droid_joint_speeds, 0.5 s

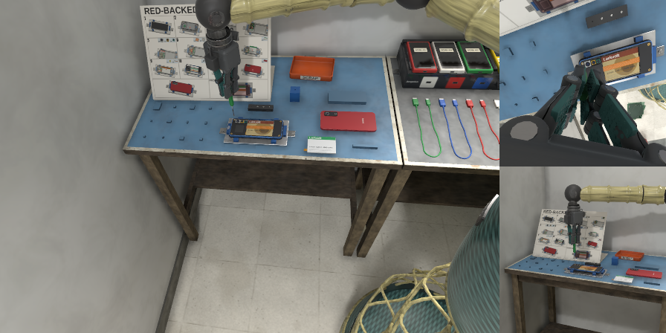R joints 90 23 91 79 90 91 143, 862 -17 973, 0 0 -100, -100 -5 0, 6. Torso joints 642. Base. Camera 271 425 1585, 46 -37 -81, -72 -69 -9

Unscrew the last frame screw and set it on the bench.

[-0.01, 0.00, 0.04, -0.01, -0.02, 0.03, -0.01, 1.00, -0.008, 0.000, 0.000, 0.000]
